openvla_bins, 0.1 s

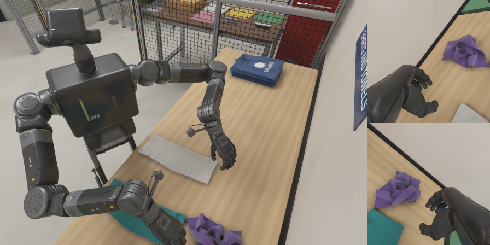R -40 364 725, 0 70 72, 89 33 -32, 38, tips 15 20 124, 21 73 125, 4 73 125, -12 73 121, -27 75 109. L 145 166 917, 0 69 72, -60 -57 55, 38, tips 15 -20 124, 21 -73 125, 4 -74 126, -13 -74 122, -28 -76 109. Base. Camera 1761, 0 -69 -72

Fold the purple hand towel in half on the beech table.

128 128 128 128 128 128 101 128 128 128 128 128 128 128 128 128 128 128 128 128 128 128 128 128 128 128 128 128 100 128 128 128 128 128 128 128 128 128 128 128 128 128 128 128 131 138 128
